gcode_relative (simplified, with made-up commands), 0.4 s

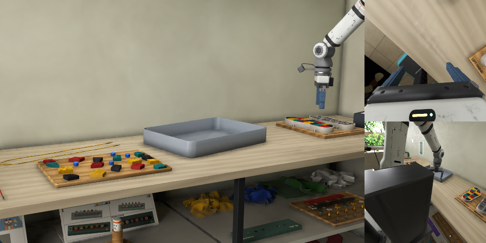R 124 -392 203, 1 0 -100, -67 -75 -1, 110. Base. Camera 1630 950 492, -51 -84 -19, -85 52 1

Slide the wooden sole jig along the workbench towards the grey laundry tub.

G91 G1 X-81.1 Y-53.4 Z-17.0 A-0.1 B0.0 C-8.9 S110.0
